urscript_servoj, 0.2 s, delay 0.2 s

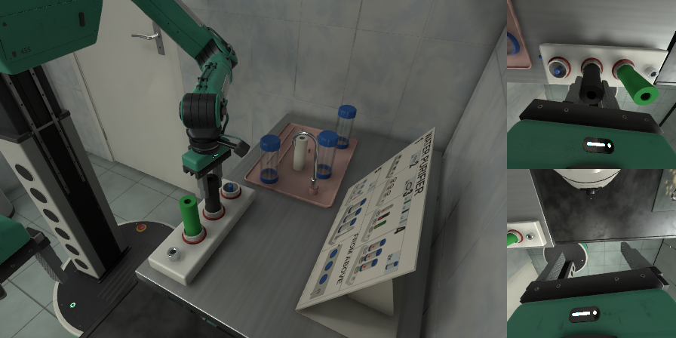R joints 32 73 -42 115 -106 88 -145, 466 -433 1065, 0 0 -100, 0 -100 0, 110. L joints 43 14 -70 94 45 -96 55, 491 -15 927, 0 0 -100, -25 -97 0, 37. Torso joints 833. Base. Camera 798 -483 1429, -30 72 -63, 93 38 -1
servoj([0.5529, 1.2823, -0.7253, 2.0090, -1.8576, 1.5383, -2.5254]) # right
rq_move(0) # right
servoj([0.7529, 0.2434, -1.2295, 1.6375, 0.7894, -1.6770, 0.9581]) # left
rq_move(170) # left
set_torso([0.833])
set_base([0.000, 0.000, 0.0000])

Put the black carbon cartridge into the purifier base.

servoj([0.7552, 0.2400, -1.2322, 1.6336, 0.7906, -1.6856, 0.9596]) # left
rq_move(117) # left
